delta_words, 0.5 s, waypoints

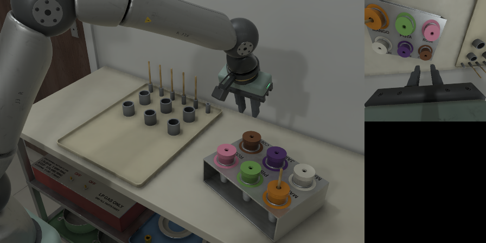R 151 513 780, 20 94 28, -81 0 58, 25. Base. Camera 735, -1 57 82, 100 2 0

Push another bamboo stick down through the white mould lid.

R left 61 down 23 away 179 tipaway 0 B500500500
